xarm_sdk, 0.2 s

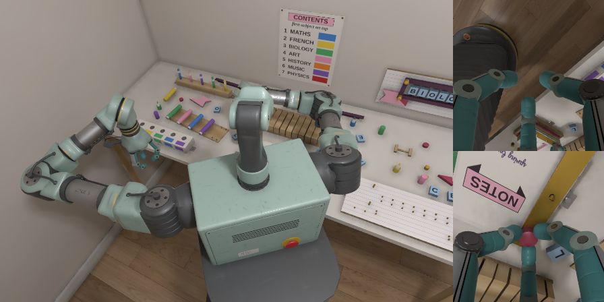R 488 -91 70, 0 0 -100, 66 75 0, 17, tips 0 -17 146, 15 6 146, -14 8 146. L 369 303 215, 0 -1 -100, 85 52 0, 29, tips 0 23 147, 19 -11 147, -20 -11 147. Base. Camera -321 78 996, 64 -5 -77, -21 -97 -10
right.set_servo_cartesian([487.7, -91.4, 70.0, -179.8, 0.0, 138.8])
right.set_gripper_position(101)
right.move_thumb(0.0, -16.6, 145.7)
right.move_index(15.2, 6.5, 145.9)
right.move_middle(-13.8, 8.3, 146.1)
left.set_servo_cartesian([368.7, 302.9, 214.9, -179.7, 0.3, 121.3])
left.set_gripper_position(176)
left.move_thumb(0.0, 22.9, 146.8)
left.move_index(19.5, -11.1, 146.8)
left.move_middle(-19.7, -11.4, 146.8)
base.move(0.0, 0.0, 0.0)

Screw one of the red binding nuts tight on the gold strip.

right.set_servo_cartesian([486.9, -91.5, 70.4, -179.8, 0.0, 138.5])
right.set_gripper_position(118)
right.move_thumb(0.0, -18.6, 145.7)
right.move_index(17.2, 7.5, 145.9)
right.move_middle(-15.8, 9.3, 146.1)
left.set_servo_cartesian([368.5, 303.1, 214.9, -179.7, 0.2, 121.3])
left.set_gripper_position(178)
left.move_thumb(0.0, 22.8, 146.8)
left.move_index(19.8, -11.2, 146.9)
left.move_middle(-20.0, -11.5, 146.9)
base.move(0.1, 0.2, 0.0)
